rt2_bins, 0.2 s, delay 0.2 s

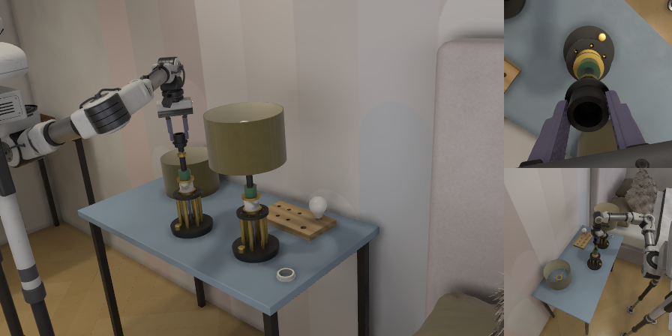R 674 -169 344, 0 -1 -100, -79 62 -1, 37. Base. Camera -263 -1458 802, 65 67 -35, 69 -72 -8

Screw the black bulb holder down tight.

0 128 128 128 129 128 54 182 128 128 128
